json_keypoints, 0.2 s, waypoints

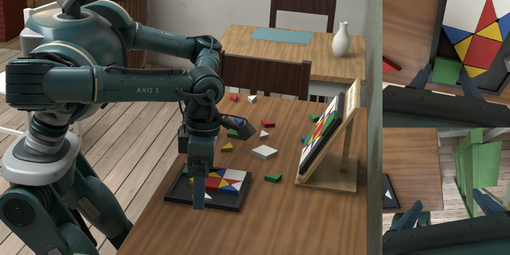R 386 -429 220, 0 0 -100, 0 -100 0, 110. L 340 10 29, 1 -1 -100, -15 -99 1, 63. Base. Camera 449 -1470 818, -7 91 -41, 100 9 2
{"right": {"points": [385.6, -428.6, 339.8, 385.6, -363.6, 219.8, 385.7, -493.6, 219.9]}, "left": {"points": [338.9, 11.1, 149.2, 333.5, -31.0, 29.5, 346.1, 51.1, 28.9]}, "base": [0.0, 0.0, 0.000]}

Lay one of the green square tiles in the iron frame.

{"right": {"points": [385.6, -428.5, 339.9, 385.6, -363.6, 219.9, 385.7, -493.6, 220.0]}, "left": {"points": [338.9, 11.1, 149.2, 333.0, -34.4, 29.6, 346.5, 54.1, 28.8]}, "base": [0.1, 0.0, 0.000]}
